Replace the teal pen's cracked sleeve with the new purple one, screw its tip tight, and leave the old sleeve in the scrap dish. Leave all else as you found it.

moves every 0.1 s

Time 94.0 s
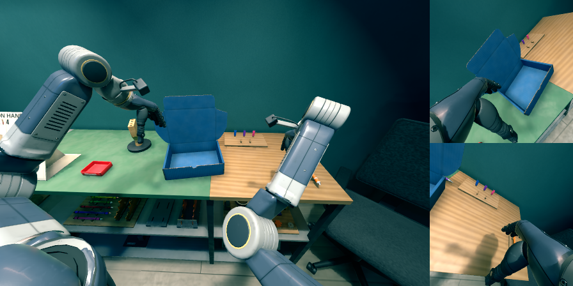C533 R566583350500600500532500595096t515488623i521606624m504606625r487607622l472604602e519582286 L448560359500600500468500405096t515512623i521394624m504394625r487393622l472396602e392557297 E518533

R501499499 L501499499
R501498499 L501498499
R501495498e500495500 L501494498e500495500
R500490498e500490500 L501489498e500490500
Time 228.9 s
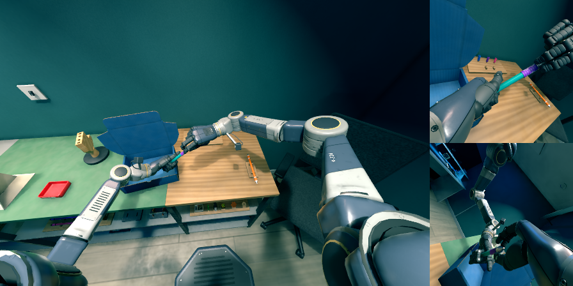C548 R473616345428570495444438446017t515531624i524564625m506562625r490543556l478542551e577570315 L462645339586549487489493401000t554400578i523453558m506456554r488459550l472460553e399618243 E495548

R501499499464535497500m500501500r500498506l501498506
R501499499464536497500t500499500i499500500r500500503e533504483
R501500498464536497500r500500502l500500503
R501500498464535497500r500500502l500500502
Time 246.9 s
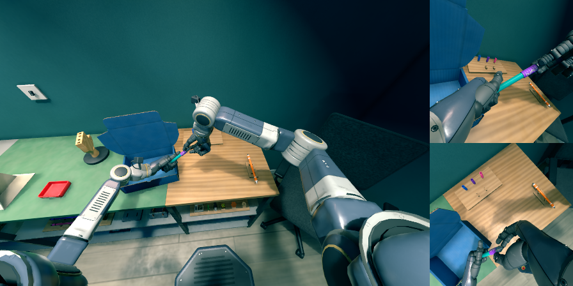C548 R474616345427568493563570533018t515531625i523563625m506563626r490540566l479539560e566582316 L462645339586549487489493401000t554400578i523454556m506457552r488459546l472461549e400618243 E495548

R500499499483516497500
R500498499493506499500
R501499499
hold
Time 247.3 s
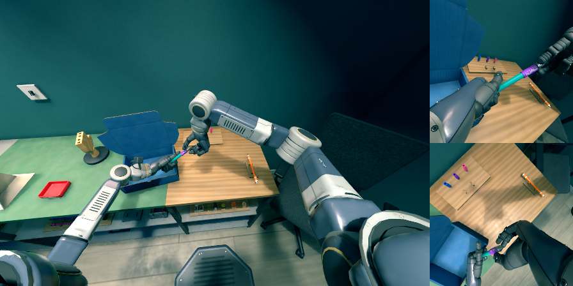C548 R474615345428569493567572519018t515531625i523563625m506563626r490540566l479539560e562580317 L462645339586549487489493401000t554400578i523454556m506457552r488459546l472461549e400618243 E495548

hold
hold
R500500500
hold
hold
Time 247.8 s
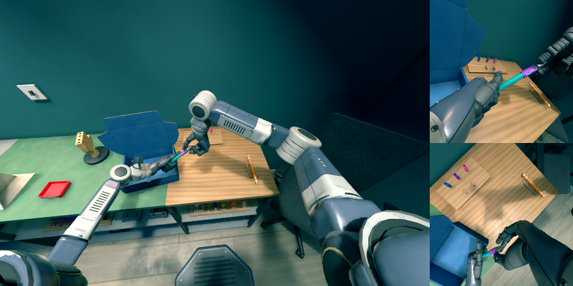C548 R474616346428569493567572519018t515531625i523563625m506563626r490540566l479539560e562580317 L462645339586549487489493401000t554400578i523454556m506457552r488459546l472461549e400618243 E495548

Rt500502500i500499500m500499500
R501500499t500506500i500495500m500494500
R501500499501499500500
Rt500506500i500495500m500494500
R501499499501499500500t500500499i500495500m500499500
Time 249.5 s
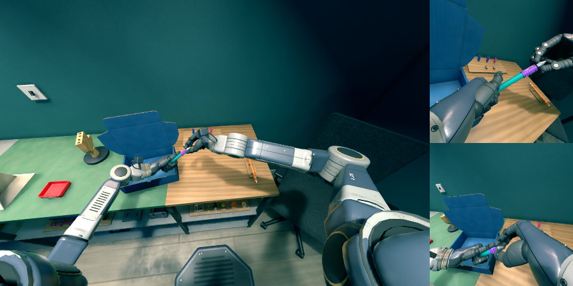C548 R474616345428569492480490598006t516536625i524556625m507558626r491540559l479539553e592586303 L461645339586549487489492401000t554400578i523454557m506456552r488459547l472461550e399618243 E495548

R501500500536467505500 Li500500501
R501500501535467505500 Li500499498m499498500r500498497l499500497
R501499501536466505500t499514495r499501499l500501499
R500499500537465504500 Li500500499m500499500r500499500l500499500
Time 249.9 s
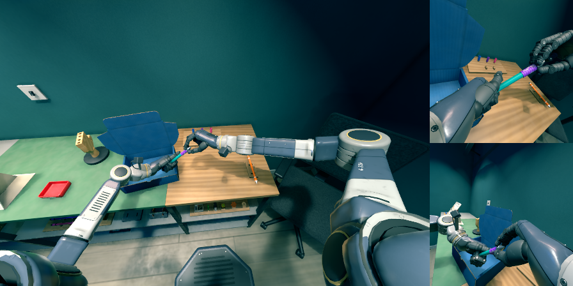C548 R474616346428569493440443556006t516536625i524556625m506558626r490541557l479540552e593570307 L461645339586549487490493401000t554400578i523454557m505456553r488458547l471462550e399618243 E495548

R500499499537465504500 Lm500499501l500499501
R500499500536464505500r500501499l500501500
R500499500536464505500 Li500499500r500499501l500499501
R499498500537465504500
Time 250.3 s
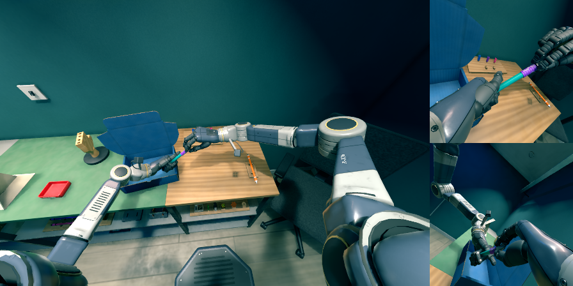C548 R474616346427568493434428481006t516537625i524557625m506558626r490542556l478541551e581568314 L462645339586549487489492401000t554400578i523454557m505456553r488458548l472461551e399618243 E495548

R499498499537465504500 Li500499498m500498499r499499497l500499497
R499498499536465504500
R499498499532469504500
R498497500525475503500 Li500499500m500499501r500499501l500499501
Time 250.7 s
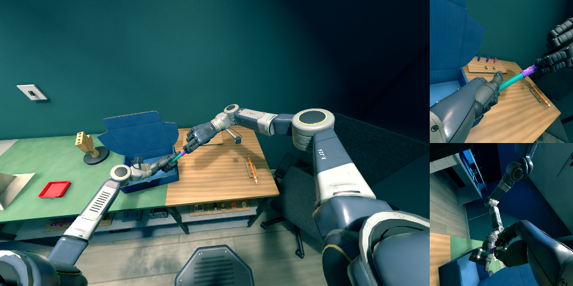C548 R475616346427568493464454419006t516537625i524557625m506558626r490542556l478542551e565566319 L462645339586549487489493401000t554400578i523454557m505456552r487459546l472461549e400618243 E495548

R499498500515486501500 Lr500500502
R500498499505495500500
R501499498501499500500 Lm500499501r500500502l500499501
Li500500501m500499501
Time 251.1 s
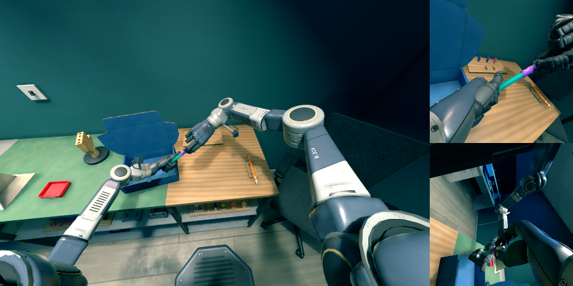C548 R474616346428569493476465410006t516537625i524557625m506558626r490542556l478542551e560564320 L462645339586549487489493401000t554400578i523453558m505456553r488459549l472461551e400618243 E495548

Li500499498m500498499r500498497l500500497
Lm500498499
hold
hold
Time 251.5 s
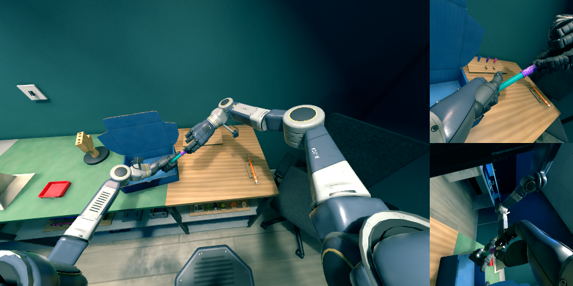C548 R474616346428569493476465410006t516537625i524557625m506558626r490542556l478542551e560564320 L462645339586549487489493401000t554400578i523454557m505456552r488458547l472462549e400618243 E495548

R500498498 Lr500499499
hold
hold
hold
Rt499508498i499496499m500495498
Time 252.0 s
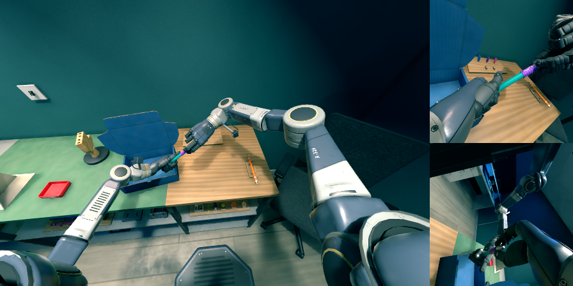C548 R474616346428569493476465410006t516537625i524557625m506558626r490542556l478542551e560564320 L461645339586549487489493401000t554400578i523454556m505457552r488459546l472462549e400618243 E495548

R501499499499501500500t500501500i500499500m500499500
Rt500499500i500501500m500501500
R500499498498503500500t500498500i500503500m500503500
R500499498490510499500t500497499i500504499m500504499 Li500499500m500499501r500499502l500499501
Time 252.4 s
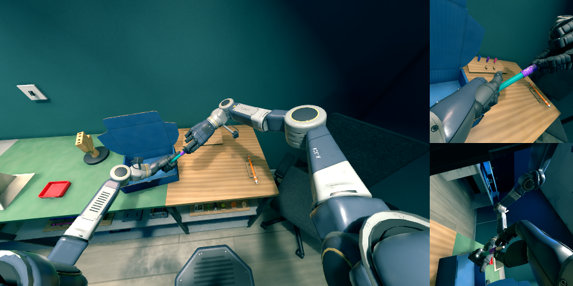C548 R474616346428569493471461412011t516534625i524559626m506560626r490542556l478542551e561564320 L462645339586549487489493401000t554400578i523454556m505457552r488459546l472462549e400618243 E495548

R501499499481518498500t500495500i500506500m500506500r500499501l500499501e518507497
R502500499472527497500t499496499m500504500r500497503l501498503 Li500499499m500498501r500499499l500499499
R503500498466533496500m500501500r500498506l501498505e540508490
R502499498463535496500t499500499
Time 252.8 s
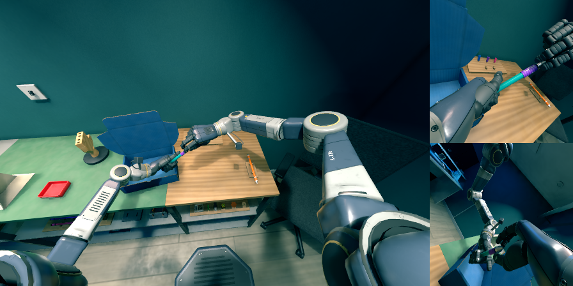C548 R474615346428569493440433457020t515529624i524564626m506564626r490540561l479539555e574566317 L462645339586549487489493401000t554400578i523454557m506456552r488459547l472462549e399618243 E495548

R502499498463536496500i500499500r500500503
R501499498463536496500t500501500r500500502l500500502e535503484
R501499498463536497500r500500502
R501500499463536496500r500500502l500500502
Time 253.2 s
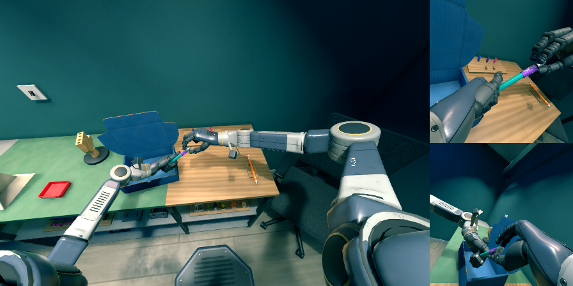C548 R474616346428569493432431525018t515530624i524563626m506564626r490540563l479539557e589569309 L461645339586549487489493401000t554400578i523454557m506457552r488459547l472462549e399618243 E495548

R501500499463536496500r500500502l500500502
R501499498464535496500r500500502
R501499498465534495500
R500500498465533495500e493538493
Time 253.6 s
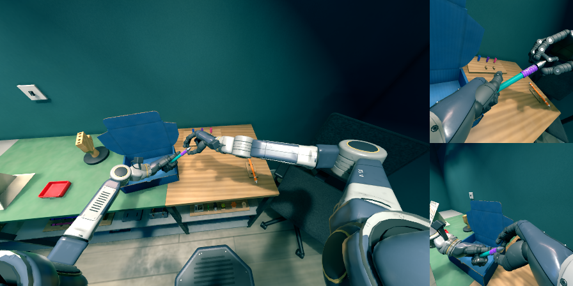C548 R474615345427568492466474590018t515530624i524563626m506564626r490540566l478539559e595579303 L461645339586549487489493401000t554400578i523454557m506457552r488459547l472462549e399618243 E495548

R500500499465534495500i500501500e481527503
R500499500465535495500e471511514
R500499500464535495500
R500499500463535495500e462490523
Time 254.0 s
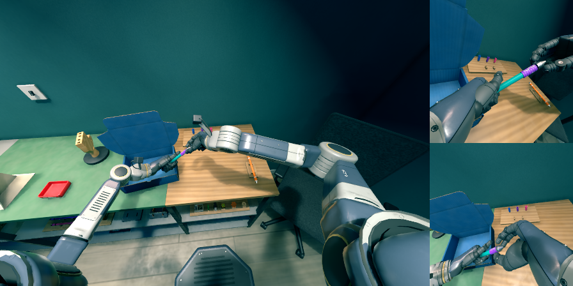C548 R474615345427568492518530594018t515530624i524564626m506564626r490540566l478539559e585586307 L462645339586549487489493401000t554400578i523454557m506457552r488459547l472462549e399618243 E495548

R500499500463535495500
R499499500464536495500
R499499500464535495500e461488515
R499498500468530496500
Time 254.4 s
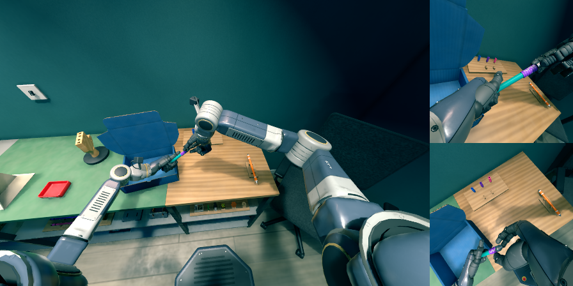C548 R474615345427568493559568544018t515530624i524564626m506564626r490540566l478539559e569582315 L462645339586549487489493401000t554400578i523454557m506457552r488459547l472462549e400618243 E495548

R500498500474524497500
R500499500485514498500
R501499500495505499500
R501499499
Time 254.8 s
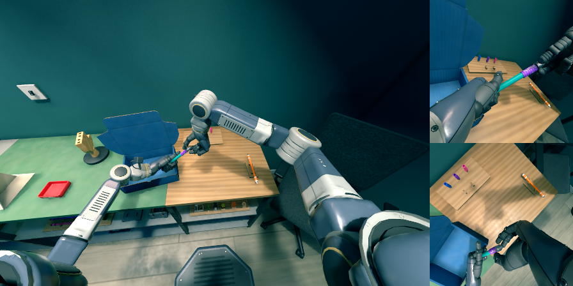C548 R474615345428569493567572518018t515530624i524564626m506564626r490540566l478539559e562581317 L462645339586549487489493401000t554400578i523454557m506457552r488459547l472462549e400618243 E495548

hold
Rt500501500i500497500m500496499
R501500500500499501500t500504500i500494500m500494499
R502500500500498502500m500494500
R502499499501499502500t500504500i500494500m500495500
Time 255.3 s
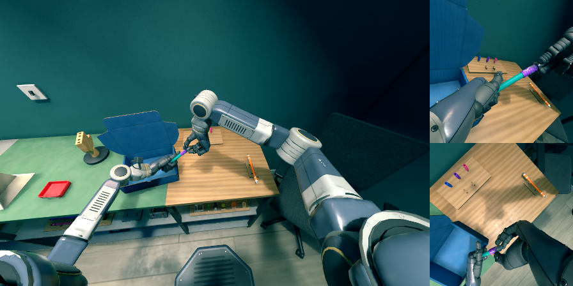C548 R474615346427568492565573519011t515533624i524559626m506559625r490540566l478539559e563581317 L462645339586549487489493401000t554400578i523454557m506457552r488459547l472462549e400618243 E495548

R501499498501499502500t500504500i499494500m500495500
R501499499501499501500t500501499i499498499m500499499 Li500499500m500499501r500499501l500499501
R500499499502498500500t501506498i499497498m500498498r500500499l501500499 Lr500499502
R500499499509492501500t501510496i499496497m500496497r500500497l501500497
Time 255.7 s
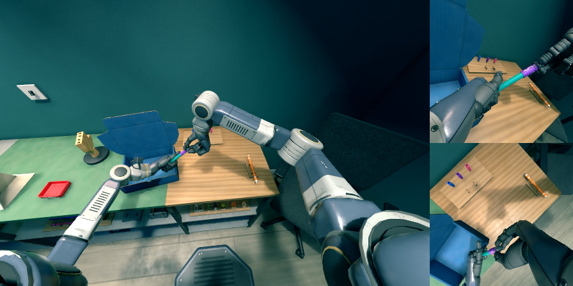C548 R474615345426567492564574522009t515534624i524557626m506557625r490540566l479539559e563582316 L461645339586549487489493401000t554400578i523454557m506457552r488458548l472461550e400618243 E495548

R501499499518484502500t501511497i499495498e516501497 Ll499499501
R502500499527476504500i499494498r500500497 Lr500499501
R502500499534469505500r500500497l500500498e534509488 Li500499498m499498500r499499497l500500497
R502499499538466505500l500500498 Li500500499m499499500r500499499l500500499
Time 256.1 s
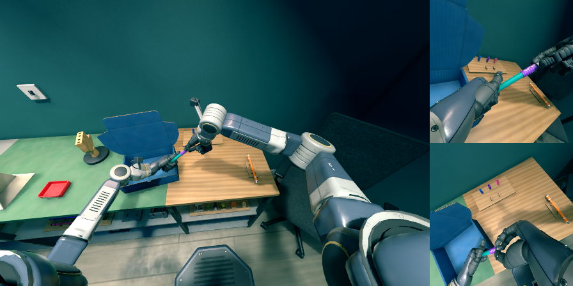C548 R474615346426567492549562561007t515535624i524558625m506556625r490540562l479539556e574584313 L462645339586549487489493401000t554400578i523454557m506457553r488458549l471461552e400618243 E495548

R502499499539466505500r500500497l500501498e538513480 Li500499500m500499501r500500501l500499501
R502500499538466505500 Lr500499501l500499501
R501499499538465505500i498494498r500501497l500501498e535508477 Lr500500502l500499501
R501499499537467505500 Li501499498m500498499r500499497l500500496
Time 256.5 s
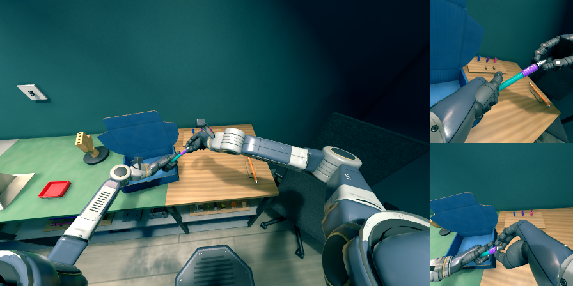C548 R474615346427567491494507600007t515536624i524557625m506556625r490540559l479540553e589588304 L461645339586549487489493401000t554400578i523454558m505456553r488459549l472461552e399618243 E495548

R501500498534469505500 Li500500501m500499501r500500502l500499501
R501500499533470505500r499501499l500501498
R501500501533470505500 Li500499500m500499501r500499501l500499501
R501499502534469506500 Li500499500m500499501r500499501l500499501
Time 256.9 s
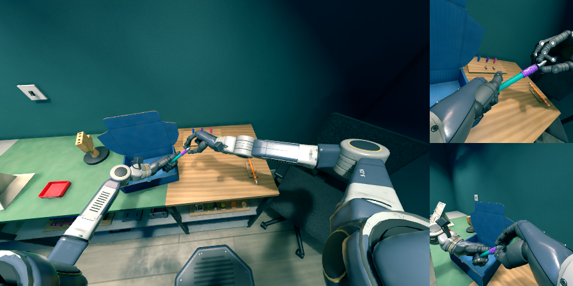C548 R474616345427568492456462582007t515536624i524558625m506556625r490541557l478541552e595575304 L461645339586549487489493401000t554400578i523454558m505456554r488459550l472461553e399618243 E495548

R500498500536467506500r500501499e480467519
R500498498537466505500 Li500499497m500498499r500499496l500500496
R500499498537465505500
R500499498535466505500
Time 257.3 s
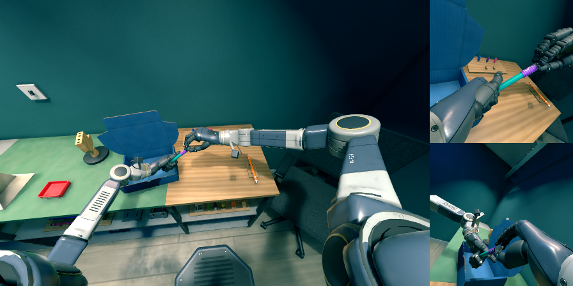C548 R475615346426567493433429520007t515535624i524558625m506556625r490542556l478542551e586565312 L462645339586549487489493401000t554400578i523453557m506456553r488458548l472461551e399618243 E495548

R500499498529472504500 Li500500499m500499500r500499499l500499499
R500498498522480503500 Li500499500m499499501r500500502l500499501
R500498498511490502500 Li500500501
Li500499499m500498500r499499499l500499498
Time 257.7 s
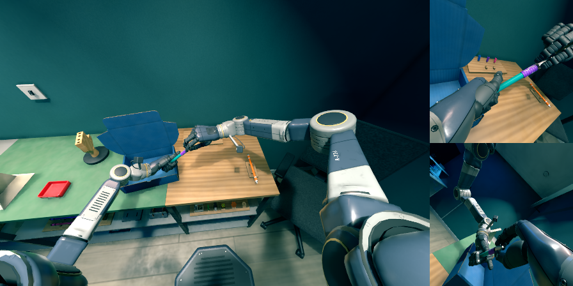C548 R475615346426567492439429465007t515535624i524558625m506556625r490542556l478542551e577565315 L462645339586549487489493401000t554400578i523454557m505457552r488459548l472461550e399618243 E495548

hold
R500499499 Li500499501m500499501r500500502l500499501
R500499499500500500500 Li500500501r500500502l500500501
R501498499 Li500499498m500498500r500499498l499500499
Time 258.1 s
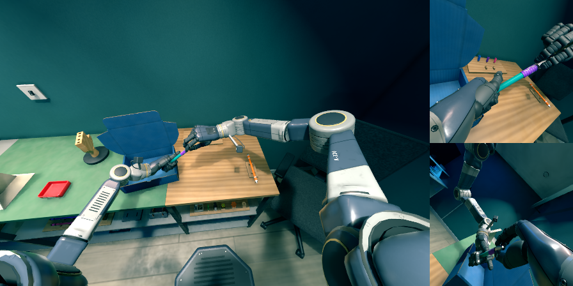C548 R475615346426567492439429465007t515535624i524557625m506556625r490542556l478542551e577565316 L461645339586549487489493401000t554400578i523454558m505457553r488459549l472461551e399618243 E495548

R503497499 Li500499501m500499501r500500502l500499501
R504497499 Li500499500r500499501l500499501
R504497500
R504497500 Li500500497m500498499r500498497l500500497
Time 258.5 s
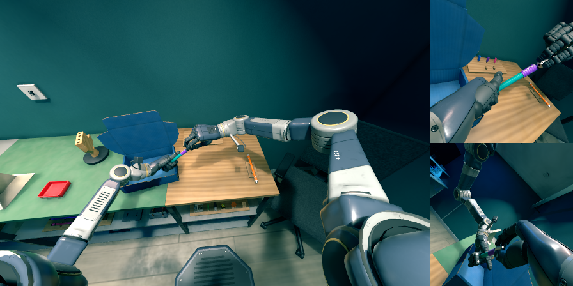C548 R476614346426567492439429465007t515535624i524558625m506556625r490542556l478542551e578565315 L461645339586549487489493401000t554400578i523453558m505456553r488459549l472461552e399618243 E495548

R503497499
Lr500499497
hold
hold
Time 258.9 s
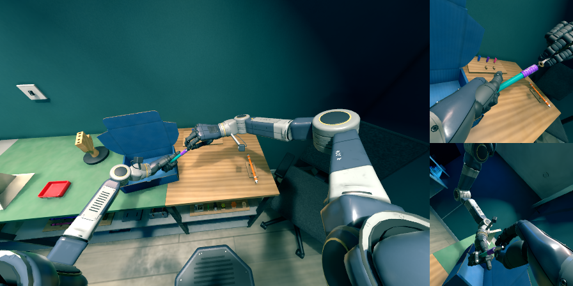C548 R476613346426567492439429465007t515535624i524558625m506556625r490542556l478542551e578564315 L461645339586549487489493401000t554400578i523454556m506457552r488459546l472462549e399618243 E495548

hold
Re503513498
Re507522495
R501499499e506526494
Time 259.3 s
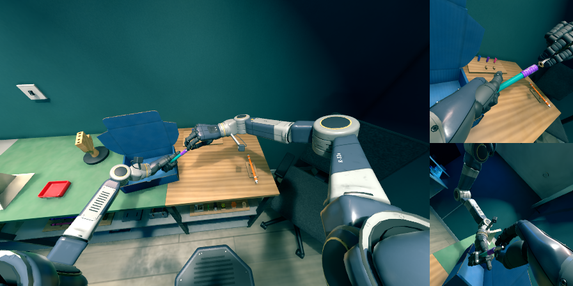C548 R476613346426567492439429465007t515535624i524558625m506556625r490542556l478542551e580569314 L462645339586549487489493401000t554400578i523454556m506457552r488459546l472462549e399618243 E495548

Re505526493
Re502527493
Rm500497499r500501499e501527492
Re498527492
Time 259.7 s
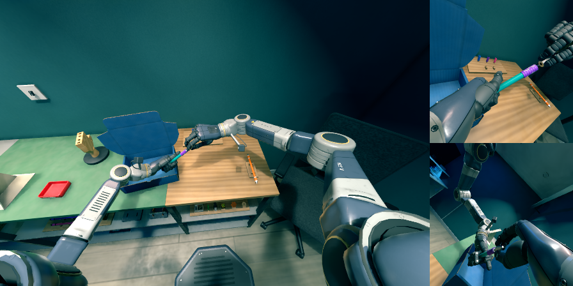C548 R476614346426567492439429465007t515535624i524558625m506556625r490542556l478542551e582581311 L461645339586549487489493401000t554400578i523454556m506457552r488459546l472462549e399618243 E495548

R501499499499501500500e499521493
R502498499496503500500e502510495
R503497499492507499500
R505495500488511499500
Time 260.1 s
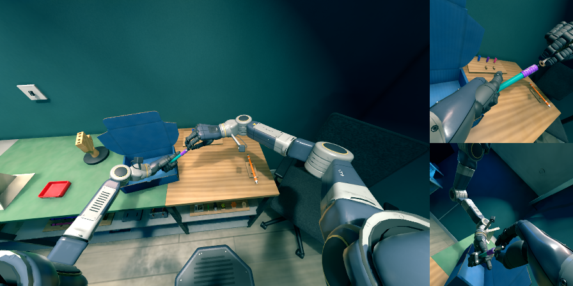C548 R477613346426567492437427473007t515535624i524558625m507557625r490543556l478542551e584587307 L462645339586549487489493401000t554400578i523454556m506457552r488459546l472462549e400618243 E495548

R508494499483516498500
R510494499479520497500
R512494499476521497500
R513494499476522497500
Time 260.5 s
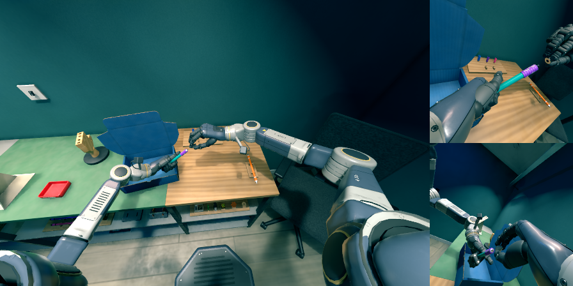C548 R481611346426567491432428515007t515535624i524558625m507557625r490543556l478542551e595585301 L461645339586549487489493401000t554400578i523454556m506457552r488459546l472462549e399618243 E495548

R513495498476522497500
R512495498476522497500
R512495499476523497500
R512495499476523497500
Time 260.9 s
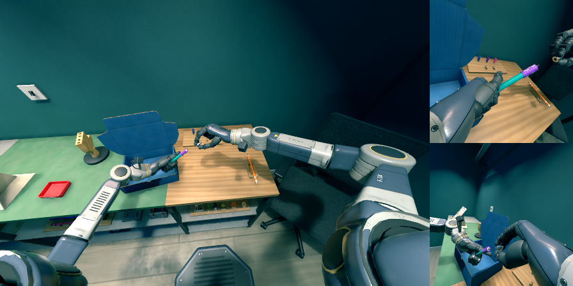C548 R486609346426567491441442556007t515535624i524558625m507557625r490543556l478542551e604575296 L461645339586549487489493401000t554400578i523454556m506457552r488459546l472462549e399618243 E495548

R516500498479519493500
R523509497485513486500
R529519497494506481500
R530529496503496477500
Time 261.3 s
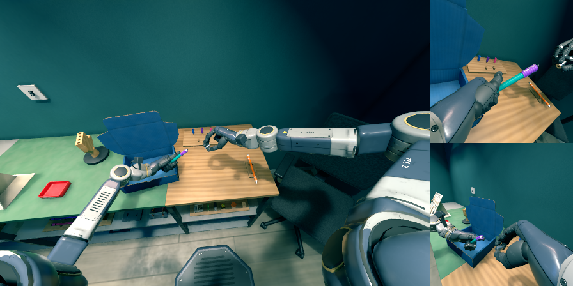C548 R495612345435575491453469583007t515535624i524558625m507557625r490543556l478542551e605550297 L461645339586549487489493401000t554400578i523454556m506457552r488459546l472462549e399618243 E495548

R529536495507490476500
R527540495508489478500
R524543496507490481500
R521546496506491483500
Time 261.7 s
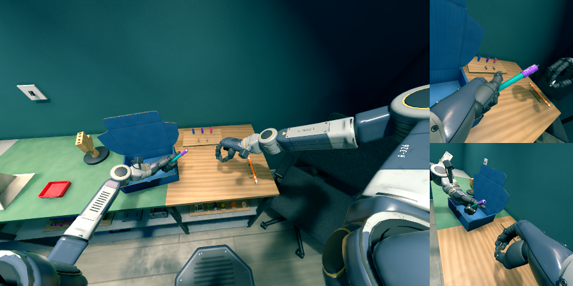C548 R510632343468594492432483572007t515535624i524558625m507557625r490543556l478542551e598541301 L461645339586549487489493401000t554400578i523454556m506457552r488459546l472462549e399618243 E495548

R519547496506492484500
R518547495505492485500
R517546496505493486500
R514542497504494488500
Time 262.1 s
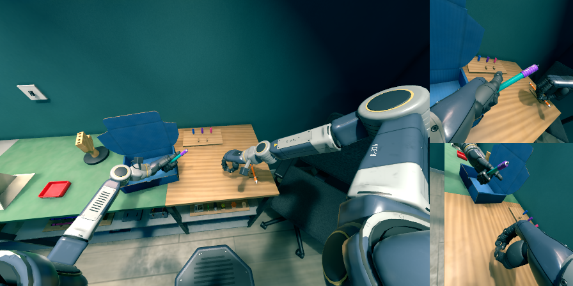C548 R519654342491600497422494562007t515535624i524558625m507557625r490543556l478542551e592546307 L461645339586549487489493401000t554400578i523454556m506457552r488459546l472462549e399618243 E495548

R510535497503496491500
R506527497502498495500e490515508
R503521498501499498500
R501516499
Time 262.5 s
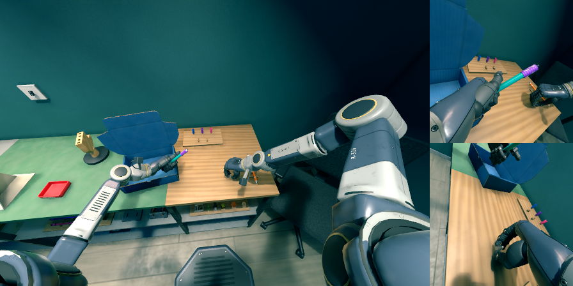C548 R522667341500600500419500558007t515535624i524558625m507557625r490543556l478542551e588553311 L461645339586549487489493401000t554400578i523454556m506457552r488459546l472462549e399618243 E495548

R500513499
R500510499
R500507499
hold
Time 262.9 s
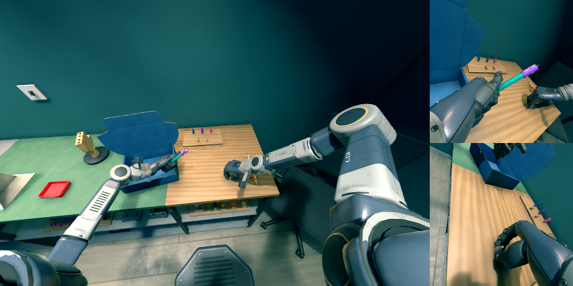C548 R522672341500600500419500558007t515535624i524558625m507557625r490543556l478542551e588559311 L461645339586549487489493401000t554400578i523454556m506457552r488459546l472462549e399618243 E495548

hold
hold
hold
Rt500507498i500496499m499497499
Rt500502500i500499500m500499500
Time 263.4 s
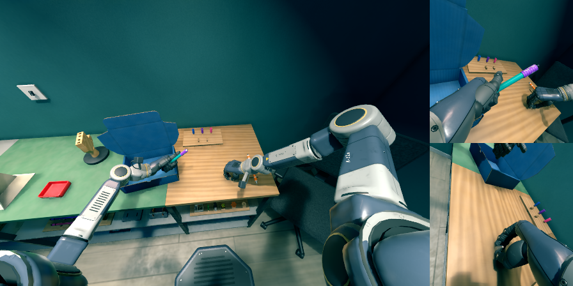C548 R522672341500600500419500558007t515535624i524558625m506557625r490543556l478542551e588559311 L461645339586549487489493401000t554400578i523454556m506457552r488459546l472462549e399618243 E495548

Rt500499500i500501500m500501500
Rt500498500i499502500m501502500
Rt500497500i499503500m500503500
Rt500496500i500504500m500504500
